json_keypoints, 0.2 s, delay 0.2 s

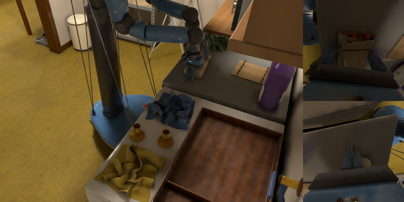R 478 -127 864, 1 1 -100, -100 1 -1, 7. L 454 49 881, 29 0 -96, 96 4 28, 94. Base. Camera 757 -1108 1610, -33 66 -67, 89 45 0
{"right": {"points": [477.1, -127.8, 984.4, 491.4, -127.4, 864.5, 464.5, -127.1, 864.3]}, "left": {"points": [420.2, 49.7, 996.5, 508.9, 51.7, 897.7, 400.0, 47.2, 865.3]}, "base": [0.0, 0.0, 0.000]}

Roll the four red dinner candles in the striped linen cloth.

{"right": {"points": [477.5, -127.8, 983.1, 490.0, -127.5, 863.1, 465.9, -127.2, 863.1]}, "left": {"points": [436.8, 48.5, 996.4, 521.2, 50.6, 893.8, 410.7, 46.1, 866.2]}, "base": [0.0, 0.1, 0.000]}
